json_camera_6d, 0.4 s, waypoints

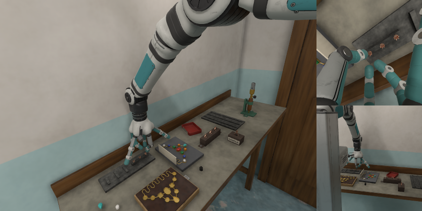R -61 188 680, 9 91 40, -65 -25 72, 19, tips 0 -18 147, 112 -36 130, 10 14 146, -10 14 146, -113 -37 129. Base. Camera 501, -9 -91 -40
{"arm": {"position": [-0.061, 0.188, 0.680], "rotation": [-0.758, 0.324, -0.567, -0.646, -0.251, 0.721], "gripper": 0.019, "thumb": [0.000, -0.018, 0.147], "index": [0.112, -0.036, 0.130], "middle": [0.010, 0.014, 0.146], "ring": [-0.010, 0.014, 0.146], "little": [-0.113, -0.037, 0.129]}, "base": [0.000, 0.000, 0.000]}

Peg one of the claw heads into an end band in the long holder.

{"arm": {"position": [-0.058, 0.216, 0.693], "rotation": [-0.758, 0.323, -0.567, -0.646, -0.251, 0.721], "gripper": 0.020, "thumb": [0.000, -0.018, 0.146], "index": [0.114, -0.037, 0.128], "middle": [0.010, 0.014, 0.146], "ring": [-0.010, 0.014, 0.146], "little": [-0.113, -0.036, 0.129]}, "base": [0.000, 0.000, 0.000]}
